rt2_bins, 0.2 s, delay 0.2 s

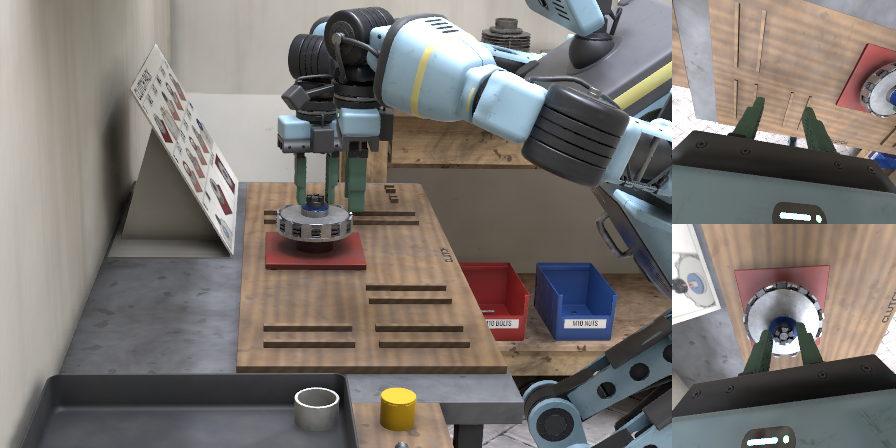R 581 57 887, 0 0 -100, -98 -18 0, 33. L 542 286 956, 1 0 -100, 0 -100 0, 52. Base. Camera 666 1685 1374, -7 -95 -31, -100 6 3

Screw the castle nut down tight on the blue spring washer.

0 128 128 128 128 128 209 178 128 128 128 128 128 128 134 128 128 128
